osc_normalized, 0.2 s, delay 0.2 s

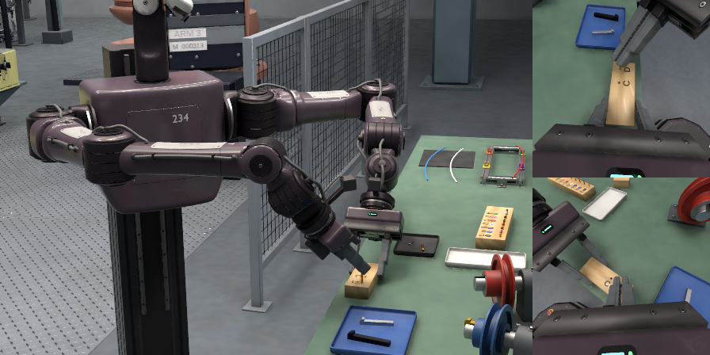R 555 248 909, 0 66 -75, 100 0 0, 3. L 496 291 871, 50 -42 -75, -64 -77 0, 44. Camera 1913 -458 1526, -90 35 -28, 37 93 -3

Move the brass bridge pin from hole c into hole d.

[-0.002, 0.000, -0.004, 0.000, 0.000, 0.000, 0.99, 0.000, 0.000, 0.000, 0.000, 0.000, 0.000, 0.37]
